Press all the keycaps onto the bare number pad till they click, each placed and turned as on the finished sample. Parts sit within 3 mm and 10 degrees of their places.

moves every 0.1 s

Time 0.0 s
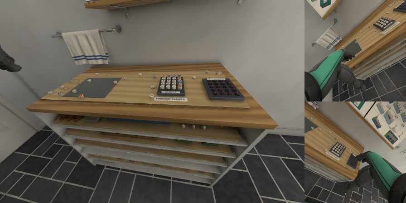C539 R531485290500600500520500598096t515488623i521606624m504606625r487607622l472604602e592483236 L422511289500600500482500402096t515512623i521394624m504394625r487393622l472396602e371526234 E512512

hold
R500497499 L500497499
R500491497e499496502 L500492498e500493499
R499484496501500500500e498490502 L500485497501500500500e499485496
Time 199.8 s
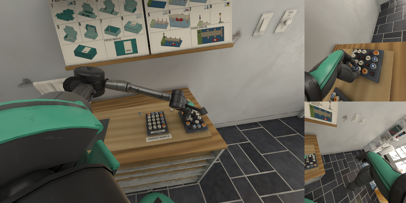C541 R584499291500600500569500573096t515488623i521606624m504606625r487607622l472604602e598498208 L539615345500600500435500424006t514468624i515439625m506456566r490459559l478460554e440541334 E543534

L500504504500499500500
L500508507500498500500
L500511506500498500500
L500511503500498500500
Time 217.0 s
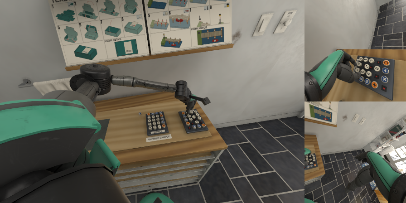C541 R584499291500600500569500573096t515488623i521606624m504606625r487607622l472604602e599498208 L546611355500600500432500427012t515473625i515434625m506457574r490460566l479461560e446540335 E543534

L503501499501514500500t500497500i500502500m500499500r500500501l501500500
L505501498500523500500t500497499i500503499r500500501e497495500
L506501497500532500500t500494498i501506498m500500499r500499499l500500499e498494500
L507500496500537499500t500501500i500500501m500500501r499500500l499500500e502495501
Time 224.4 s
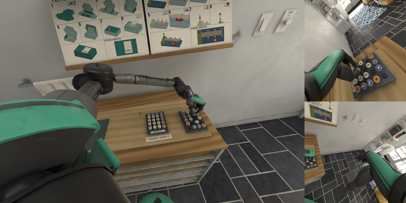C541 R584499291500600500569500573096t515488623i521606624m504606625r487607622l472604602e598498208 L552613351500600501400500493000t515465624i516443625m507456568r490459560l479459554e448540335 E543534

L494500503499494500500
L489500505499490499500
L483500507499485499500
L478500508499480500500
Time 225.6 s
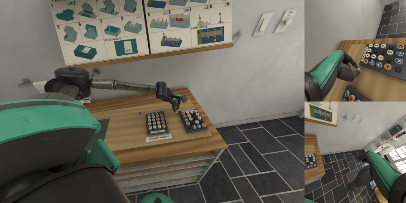C541 R584499291500600500569500573096t515488623i521606624m504606625r487607622l472604602e598498208 L526614362506600497440501420000t515465624i516443625m507456568r490459560l479459554e428539330 E543534

L480501508499481499500
L485500506499486500500
L491500503499492500500
L495502501499496499500
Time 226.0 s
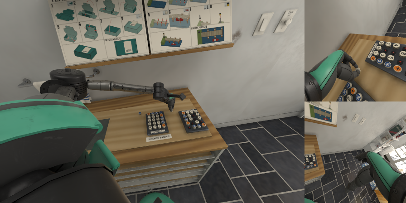C541 R584499291500600500569500573096t515488623i521606624m504606625r487607622l472604602e598498208 L521614364507600497455500411000t515465624i516443625m507456568r490459560l479459554e425539328 E543534

L497507500498498496500
L498514501496499492500
L498517501495500490500
L498517501495500490500
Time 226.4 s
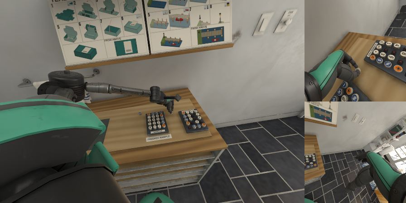C541 R584499291500600500569500573096t515488623i521606624m504606625r487607622l472604602e598498208 L520618364516598492456500410000t515465624i516443625m507456568r490459560l479459554e423540327 E543534

L498514500497500493500
L499511500
L500508500
L501505500500500499500
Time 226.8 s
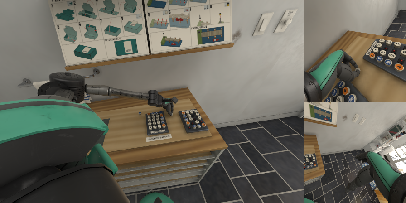C541 R584499291500600500569500573096t515488623i521606624m504606625r487607622l472604602e598498208 L520623365522597490456501410000t515464624i516443625m507456568r490459560l479459554e423542327 E543534

hold
hold
L500500500t501496500i501505499
Lm500500499
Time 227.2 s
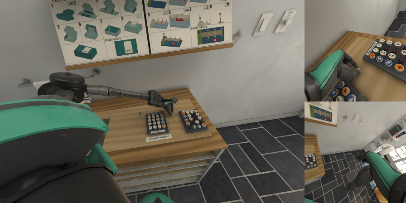C541 R584499291500600500569500573096t515488623i521606624m504606625r487607622l472604602e598498208 L521623365523597490456501410000t515464624i516444625m507456568r490459560l479459554e423542327 E543534

hold
Lt501496499r500500499
Li500503499
Lt500499499i500501499
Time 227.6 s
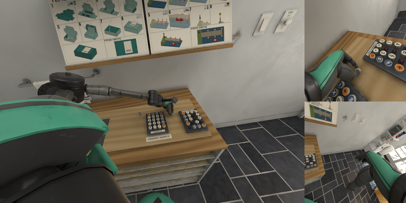C541 R584499291500600500569500573096t515488623i521606624m504606625r487607622l472604602e598498208 L521623365523597490456501410000t515464624i516444625m507456567r490459559l479459554e423542327 E543534

Lt500501500i500499500r500500501
Li500499500
Lt500502500i500498500
Lt500503500i500497500
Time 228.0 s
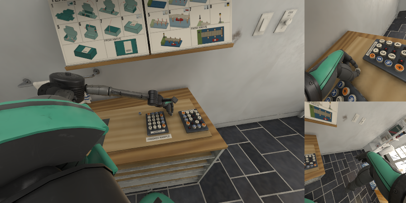C541 R584499291500600500569500573096t515488623i521606624m504606625r487607622l472604602e598498208 L521623365523597490456501410001t515465624i516442625m507456567r490459560l479459554e423542327 E543534

Lt500506500i499495500m500500501
Lt500509500i499493500m500500502r500500502l500501502
Lt500509500i499494500m500499503l500502503
Lt499507501m499499503
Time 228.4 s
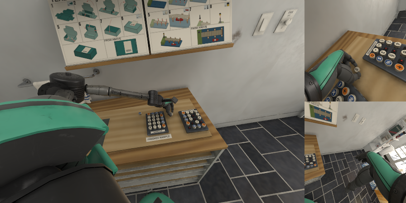C541 R584499291500600500569500573096t515488623i521606624m504606625r487607622l472604602e598498208 L520624364523597490456501410014t515474624i515435625m507455569r490459562l478461556e423542327 E543534

Lt500501501m499500502r500500502l501501503
Lt500498500m500500502
L500500500t500497500m500500502r500500502
L500498500m500500502r500500502l500500501
L500496500t500499500
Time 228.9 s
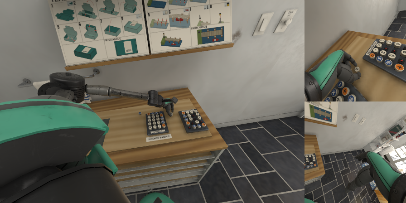C541 R584499291500600500569500573096t515488623i521606624m504606625r487607622l472604602e598498208 L521623364523597490456501410014t515473625i515434625m506455572r490459565l479461559e423542327 E543534

L500491500r500501501
L499487499m500501501r500501501
L499488498501498503500
L499492497502495506500m500501501
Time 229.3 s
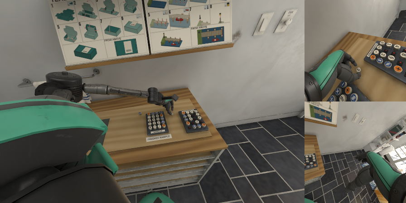C541 R584499291500600500569500573096t515488623i521606624m504606625r487607622l472604602e598498208 L520619364522597490457501410013t515473624i515434625m506456573r490460566l479461559e422541326 E543534

L498495496504490511500m500500501
L497494494505486514500
L497493495505485514500
L498494496504488512500
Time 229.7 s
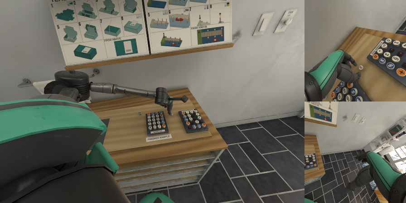C541 R584499291500600500569500573096t515488623i521606624m504606625r487607622l472604602e598498208 L518617363507600498472500404013t515473624i515434625m506456574r490460566l479461559e427541329 E543534

hold
L499499499501498503500
hold
hold
hold
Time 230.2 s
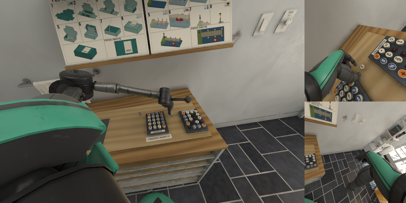C541 R584499291500600500569500573096t515488623i521606624m504606625r487607622l472604602e598498208 L518616362500600501478501403013t515473624i515434625m506456574r490460566l479461559e430541330 E543534

L502503502500505500500
L505506505500510500500
L505510507500513500500
L505512506500514500500
